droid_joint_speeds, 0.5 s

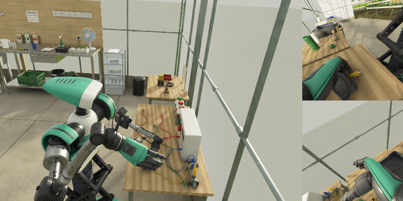R joints 92 60 -33 91 -94 89 -102, 522 -287 583, 27 78 -57, 89 -43 -17, 96, tips 15 -12 123, 21 106 124, 4 106 125, -13 107 122, -28 104 102. L joints 19 41 -26 97 86 -86 -48, 358 166 13, -38 -9 -92, -20 98 -1, 0, tips 18 -36 105, 18 -58 107, 7 -43 68, -10 -40 60, -21 -40 55. Torso joints 290. Base. Camera 679 -891 1111, -24 86 -45, 96 29 5

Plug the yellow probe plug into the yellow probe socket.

[0.00, 0.00, 0.00, 0.00, 0.00, 0.00, 0.00, 0.00, 0.000, 0.000, 0.000, 0.000, 0.000, 0.000, 0.000, 0.000, 0.000, 0.000, 0.000, 0.000, 0.000, 0.000, 0.000, -0.20, 0.17, 0.45, -0.15, 0.21, 0.26, 0.55, 1.00, 0.000, 0.000, 0.000, 0.000, 0.000, 0.000, 0.000, -0.001, -0.006, -0.001, -0.003, -0.005, -0.001, -0.002, -0.005, 0.000, 0.000, 0.000, 0.000]
